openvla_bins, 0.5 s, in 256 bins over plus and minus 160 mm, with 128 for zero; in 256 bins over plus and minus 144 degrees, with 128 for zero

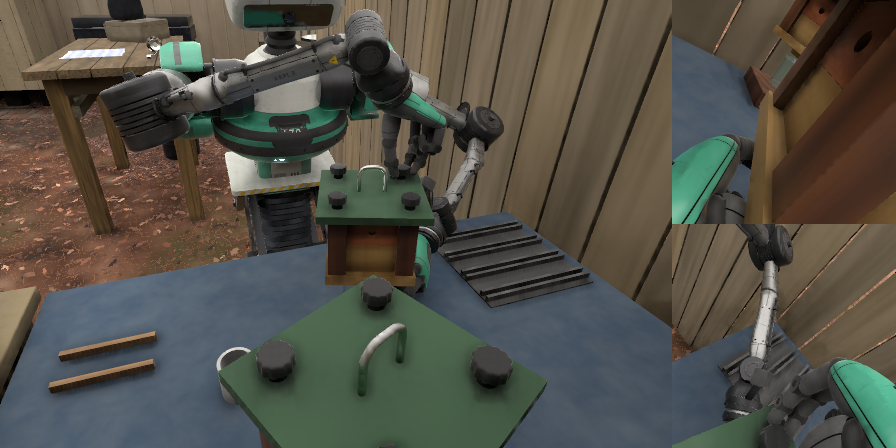R 111 -93 661, 0 86 51, 79 -32 53, 22, tips 15 25 125, 24 63 125, 6 60 126, -10 40 66, -21 39 60. L 63 101 719, -91 40 -9, -29 -49 82, 78, tips 15 2 124, 24 -91 126, 6 -91 126, -10 -43 56, -22 -42 51. Base. Camera 513, 0 -86 -51

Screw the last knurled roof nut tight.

128 128 128 128 150 142 4 132 153 120 127 115 124 127 120 123 128 128 124 129 129 124 128 128 128 128 128 128 169 128 128 128 128 128 128 128 128 128 128 128 128 128 128 128 128 128 128
